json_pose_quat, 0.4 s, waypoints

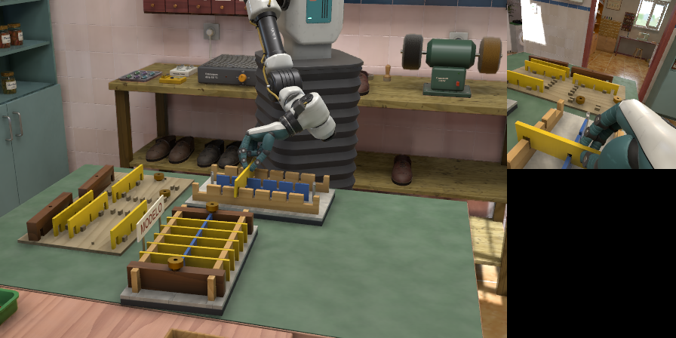R 532 -353 91, 31 -42 -86, -51 -83 22, 0, tips 15 40 124, 23 56 125, 6 55 125, -9 37 59, -21 40 53. Base. Camera 2040 -749 640, -91 24 -34, 26 97 0
{"arm": {"position": [0.532, -0.353, 0.091], "rotation": [0.171, 0.934, -0.235, 0.207], "gripper": 0.000, "thumb": [0.015, 0.040, 0.124], "index": [0.023, 0.056, 0.125], "middle": [0.006, 0.055, 0.125], "ring": [-0.009, 0.037, 0.059], "little": [-0.021, 0.040, 0.053]}, "base": [0.000, 0.000, 0.000]}

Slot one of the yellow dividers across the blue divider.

{"arm": {"position": [0.533, -0.351, 0.086], "thumb": [0.018, 0.063, 0.114], "index": [0.021, 0.045, 0.121], "middle": [0.005, 0.044, 0.119]}}
